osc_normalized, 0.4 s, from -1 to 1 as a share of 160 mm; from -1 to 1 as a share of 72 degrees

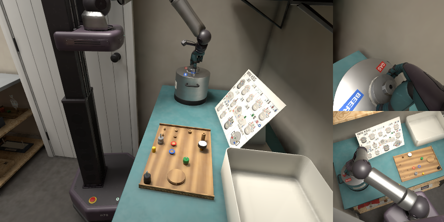R 568 203 996, 0 0 -100, 4 100 0, 71, tips 16 3 124, 24 89 125, 6 89 125, -10 43 56, -22 42 51. Base. Camera 286 -992 1394, 9 85 -51, 100 -8 4

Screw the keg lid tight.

[0.001, -0.004, -0.002, -0.001, -0.004, -0.554, -0.18, -0.002, -0.039, 0.000, 0.006, 0.019, -0.001, 0.000, 0.017, -0.004, 0.000, 0.000, 0.000, 0.000, 0.000, 0.000, 0.000, 0.000, 0.000]
